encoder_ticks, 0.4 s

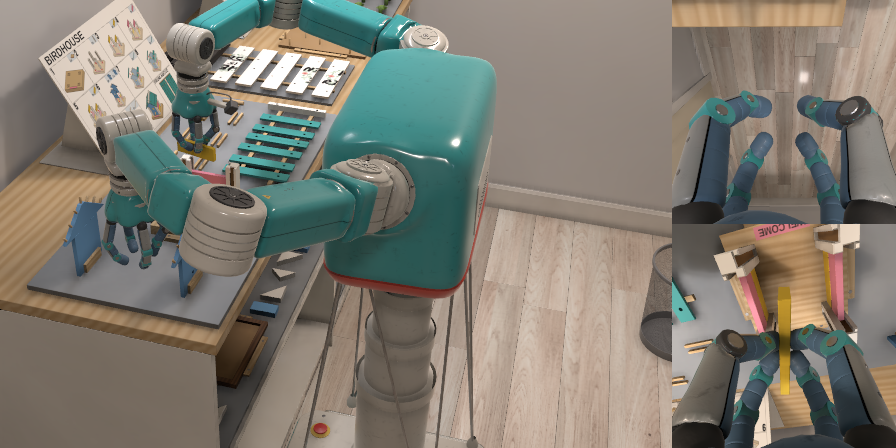R joints 99 34 -76 90 101 -89 45, 449 -43 179, 0 0 -100, 85 53 0, 9, tips 0 -10 122, 12 0 122, 0 12 122, -10 0 122. L joints 100 93 -85 119 -70 87 -90, 379 366 215, 0 0 -100, -71 -70 0, 32, tips 0 23 123, 22 0 123, 0 -22 123, -23 0 123. Torso joints 392. Base. Camera -193 1414 1083, 19 -80 -57, -97 -26 4
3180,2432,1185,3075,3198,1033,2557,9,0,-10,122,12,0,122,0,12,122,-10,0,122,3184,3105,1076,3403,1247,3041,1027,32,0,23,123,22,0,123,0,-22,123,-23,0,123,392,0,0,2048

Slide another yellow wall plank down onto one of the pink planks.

3189,2304,1187,2986,3174,1037,2453,0,0,0,116,-5,0,112,0,-6,112,7,0,111,3184,3105,1076,3403,1247,3041,1027,32,0,24,124,21,0,122,0,-23,123,-24,0,124,392,0,0,2048
